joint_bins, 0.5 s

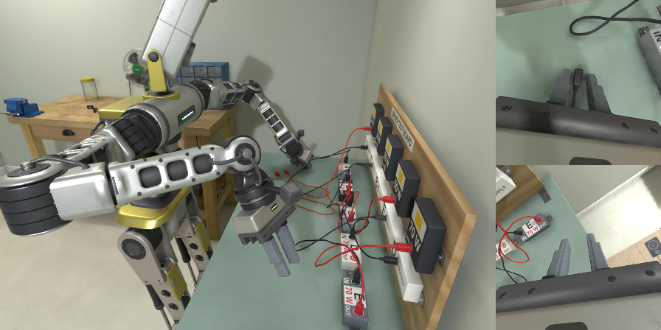R joints 123 77 -117 117 74 -78 62, 453 -380 1083, 44 -17 -88, -36 -93 0, 27. L joints 75 67 -111 105 -149 75 120, 438 456 868, 34 58 -74, 86 -50 0, 27. Torso joints 465. Base. Camera 491 -785 1474, -22 87 -44, 97 24 -3

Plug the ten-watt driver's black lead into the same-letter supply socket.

128 128 128 128 128 128 128 62 128 128 128 128 128 128 128 0 128 128 128 128
